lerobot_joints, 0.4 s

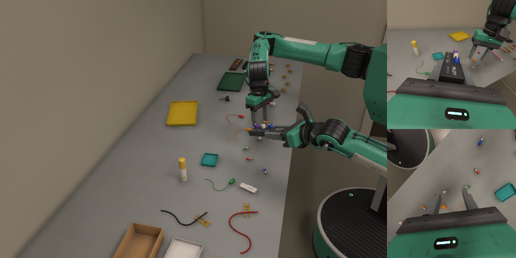R joints 99 67 -92 113 100 -90 128, 515 -340 122, -1 10 -99, 99 13 0, 54. L joints 78 18 -72 91 97 -38 160, 627 -165 211, 13 -92 -37, -99 -15 0, 43. Torso joints 536. Camera 1309 457 832, -43 -71 -55, -83 55 -7
{"right_j1.pos": 99.2, "right_j2.pos": 67.2, "right_j3.pos": -92.4, "right_j4.pos": 112.9, "right_j5.pos": 100.1, "right_j6.pos": -90.4, "right_j7.pos": 128.4, "right_grip.pos": 49, "left_j1.pos": 78.0, "left_j2.pos": 18.1, "left_j3.pos": -71.5, "left_j4.pos": 90.6, "left_j5.pos": 97.2, "left_j6.pos": -38.2, "left_j7.pos": 160.3, "left_grip.pos": 39, "t1.pos": 536.3}

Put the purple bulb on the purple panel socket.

{"right_j1.pos": 94.3, "right_j2.pos": 78.0, "right_j3.pos": -95.6, "right_j4.pos": 122.1, "right_j5.pos": 90.2, "right_j6.pos": -88.6, "right_j7.pos": 126.7, "right_grip.pos": 49, "left_j1.pos": 77.9, "left_j2.pos": 18.1, "left_j3.pos": -71.4, "left_j4.pos": 90.5, "left_j5.pos": 97.4, "left_j6.pos": -38.3, "left_j7.pos": 160.1, "left_grip.pos": 30, "t1.pos": 536.3}
